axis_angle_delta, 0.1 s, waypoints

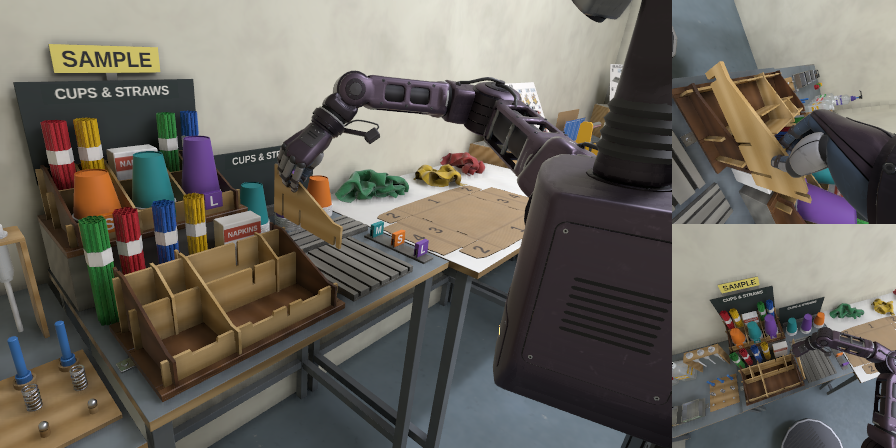R 538 -216 199, 42 -14 -90, 10 99 -11, 1, tips 13 33 104, 17 48 105, 3 44 105, -10 41 102, -23 42 92. Base. Camera 116 448 452, 41 -82 -39, -88 -47 5

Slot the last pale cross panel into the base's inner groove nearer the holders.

position: 1.7 5.1 -0.2; rotation: 0.51 0.42 -0.75 0.7; gripper: 0.0; thumb: 0.1 0.9 -0.3; index: 0.0 -0.6 -0.2; middle: 0.0 -0.2 -0.1; ring: -0.1 -0.1 -0.1
base: 0.0 0.0 0.0
